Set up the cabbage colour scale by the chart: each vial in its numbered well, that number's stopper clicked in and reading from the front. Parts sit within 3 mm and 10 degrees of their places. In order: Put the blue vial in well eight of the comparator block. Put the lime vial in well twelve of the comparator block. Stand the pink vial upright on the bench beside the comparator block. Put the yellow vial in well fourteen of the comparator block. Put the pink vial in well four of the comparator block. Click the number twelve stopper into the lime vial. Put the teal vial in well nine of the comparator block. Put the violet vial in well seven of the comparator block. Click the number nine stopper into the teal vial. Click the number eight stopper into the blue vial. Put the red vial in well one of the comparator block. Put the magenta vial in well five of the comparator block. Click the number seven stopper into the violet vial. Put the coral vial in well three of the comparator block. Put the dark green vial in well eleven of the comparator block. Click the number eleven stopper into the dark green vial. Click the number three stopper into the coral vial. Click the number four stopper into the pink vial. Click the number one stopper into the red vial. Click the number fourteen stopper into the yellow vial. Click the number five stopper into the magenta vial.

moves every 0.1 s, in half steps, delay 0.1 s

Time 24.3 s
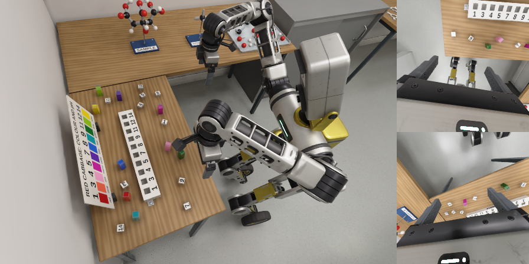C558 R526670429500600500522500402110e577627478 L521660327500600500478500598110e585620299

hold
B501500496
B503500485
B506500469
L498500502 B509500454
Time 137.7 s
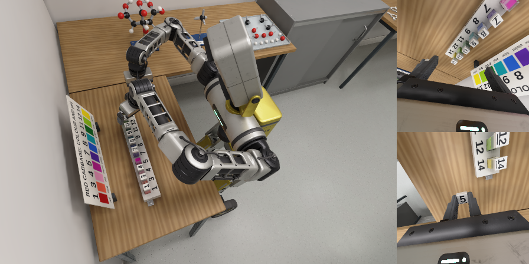C558 R459711423500600501404500474023e481665488 L462692381474595519440500420110e516638308

R512502370498576500500 L580504395493444483500e559464434
R512502370498576500500 L582504395493444483500e563468437
R510500370498576500500 L582504397494446481500e565478435
R510500370498576500500 L582504397496446480500e569486434
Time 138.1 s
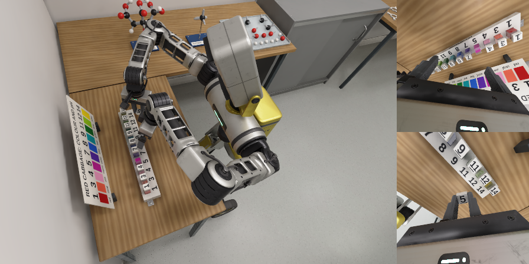C558 R461711392500600500406500535023e467658464 L481692356482598504482500402110e529631294

R510500372500576500500 L582504397499446482500
R510502372500576500500 L581502399501446482500
R511506376498574500500e491482378 L577502404503448481500
R511514384498568500500 L571504415503452483500
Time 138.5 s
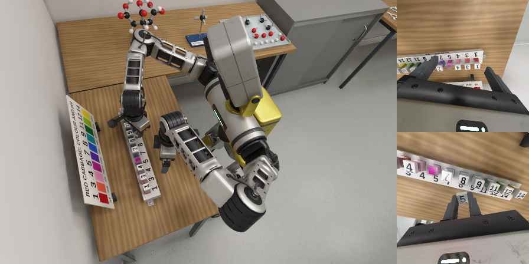C558 R463711369500600501433499574023e462654437 L496692338492600500516501401110e546632279

R506522413498552500500 L553506437502464487500
R502528445498534500500 L533510459500478492500
R499520476498516500500 L515508483
L505504495500498498500
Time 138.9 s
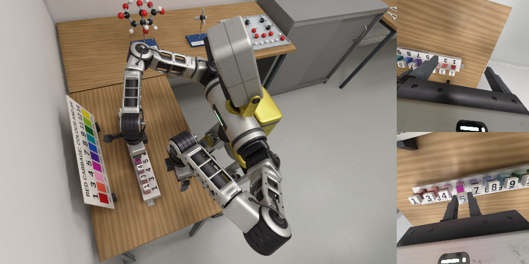C558 R465716352500600500461500592023e462655424 L506694326500600500538500408110e555635273

hold
hold
hold
hold
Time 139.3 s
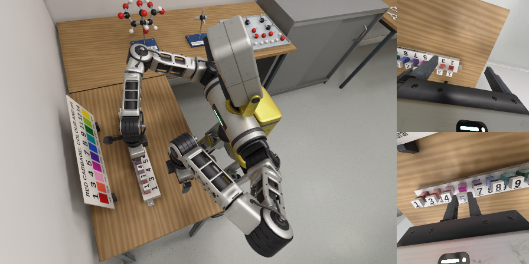C558 R465716352500600500461500592023e462655424 L506694326500600500538500408110e555635273

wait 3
R498510502
R498518502
R498524500
R500526498
R500532500
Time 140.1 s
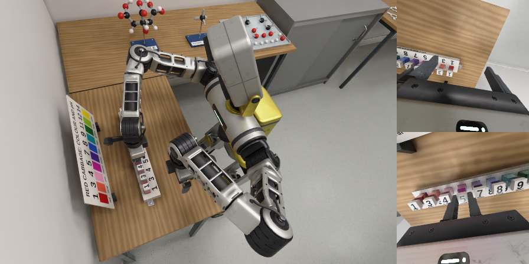C558 R465720352500600500461500592023e462657424 L506694326500600500538500408110e555635273

R500534500
R500534502
hold
R500522502
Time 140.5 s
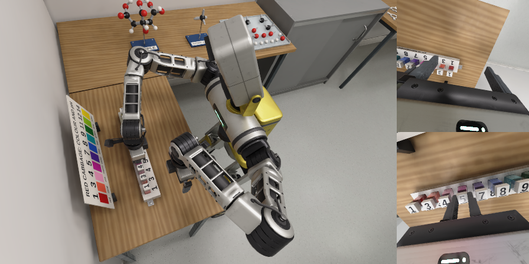C558 R465721352500600500461500592023e462657424 L506694326500600500538500408110e555635273

R500508502
R500504502
R500502502500500500510
hold
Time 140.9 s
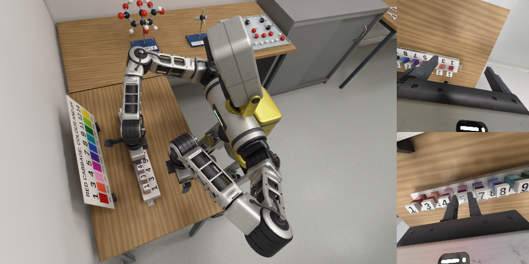C558 R465721352500600500461500592023e462657424 L506694326500600500538500408110e555635273

R498498502
R500490500
R500478500
R503448504
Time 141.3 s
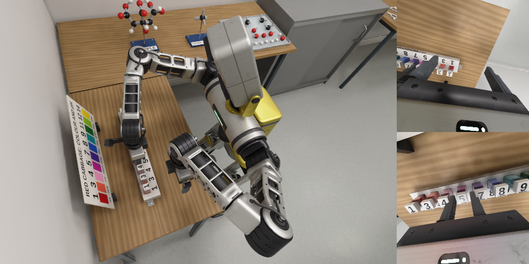C558 R465720352500600500461500592033e462656424 L506694326500600500538500408110e555635273

R505418513500500500540
R513398538500500500540
R525398567500500500540
R534420595500500500537e515458591
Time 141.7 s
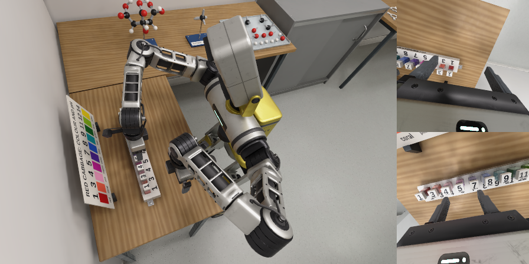C558 R467702358500600500461500592087e464647432 L506694325500600500538500408110e555635273

R542448612e518474606
R545476618e519494612
R541494610e522506604
R532506583
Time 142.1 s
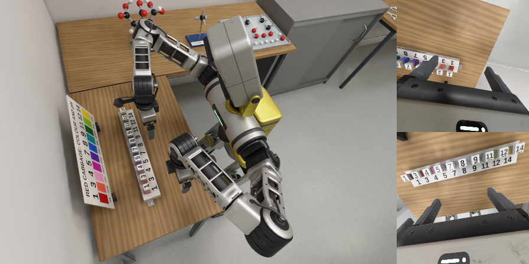C558 R475692381499600499461501592110e468645455 L506694326500600500538500408110e555635273

R520510553
R509510525
hold
hold
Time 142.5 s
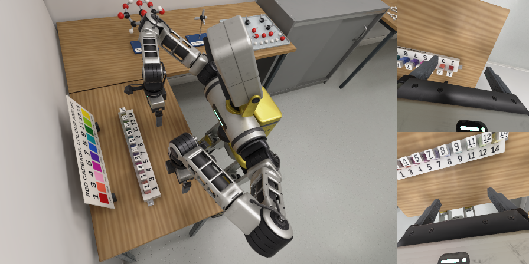C558 R479694390500600499461500592110e470646462 L506694326500600500538500408110e555635273

hold
R487508507502512500460
R470518516502526500460
R443532531500546500460
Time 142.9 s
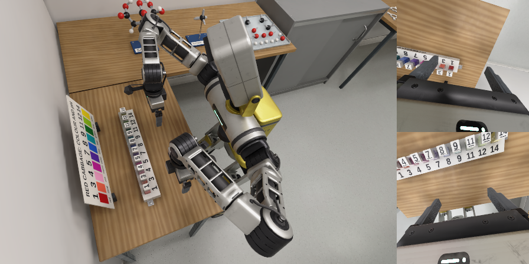C558 R477695391500600500467499594089e470648463 L506694326500600500538500408110e555635273

R419542544498564500460
R400550552500576500460
R394552555500582500472
R398552554500580500500
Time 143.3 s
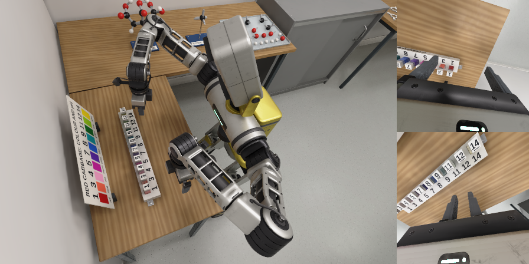C558 R456706402500600500521500598004e472655472 L506694326500600500538500408110e555635273

R408548550500574502500
R429536536500554502500e504510509
R455524523500534502500
R479520508500516502500
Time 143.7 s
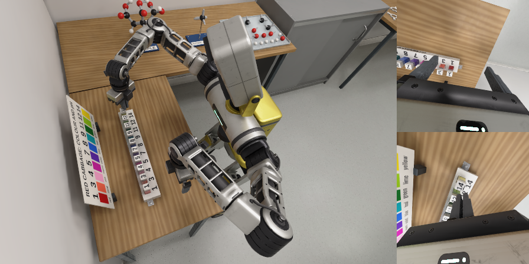C558 R442713410500600500557500582004e473659475 L506694326500600500538500408110e555635273

R494526503
R500528500
R500528500
R500528498
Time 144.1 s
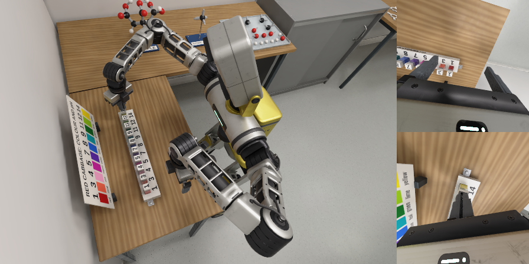C558 R440718411500600500561500580004e472661475 L506694326500600500538500408110e555635273

R500532500
R500536500
hold
R500522500
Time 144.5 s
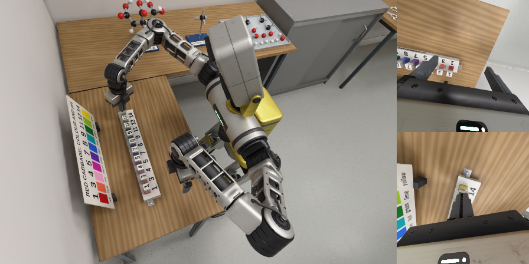C558 R440719410498600500561501580004e472661475 L506694326500600500538500408110e555635273

R500506500
R500486500
R502466500
R505456507
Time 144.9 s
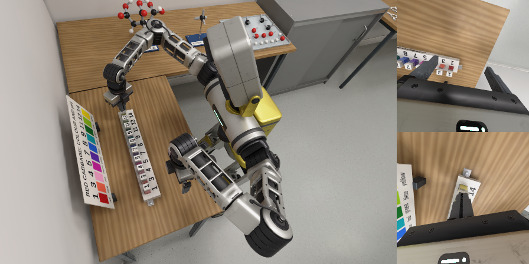C558 R440717411500600500561500580004e472660475 L506694325500600500538500408110e555635273

R512460520500500500540
R522454543500500500540
R534442561500500500540
R540436570500500500540
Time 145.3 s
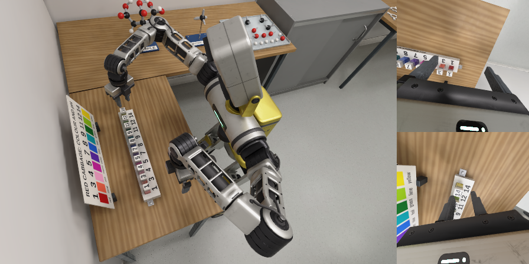C558 R444707417499600500561500580044e478659482 L506694325500600500538500408110e555635273

R537440568500500498540
R528452552500500498533
R518466531
R509482515502500500500
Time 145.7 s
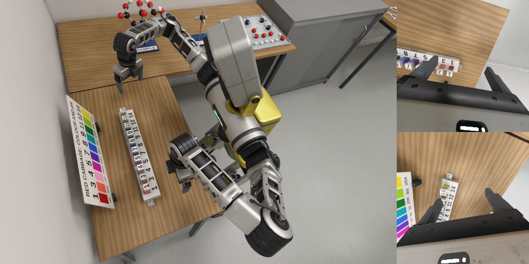C558 R451695430500600499561501579110e485661490 L506694326500600500538500408110e555635273

hold
hold
hold
hold
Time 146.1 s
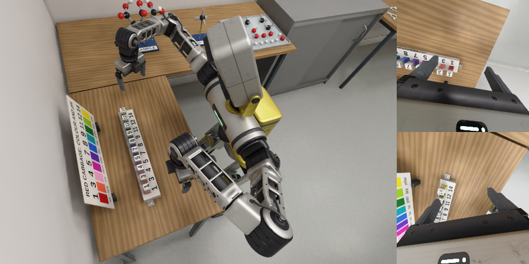C558 R452694430500600500561500579110e485661490 L506694326500600500538500408110e555635273

hold
hold
hold
hold
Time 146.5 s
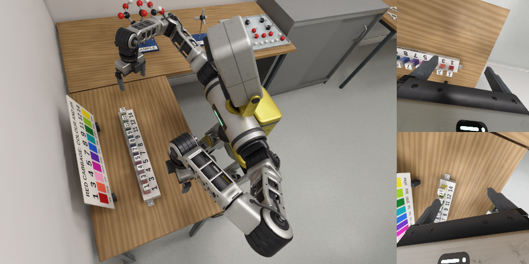C558 R451694430500600500561500579110e485661490 L506694326500600500538500408110e555635273

hold
hold
hold
hold
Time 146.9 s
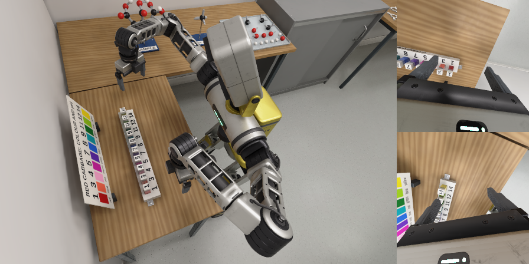C558 R451694430500600500561500579110e485661490 L506694326500600500538500408110e555635273

done
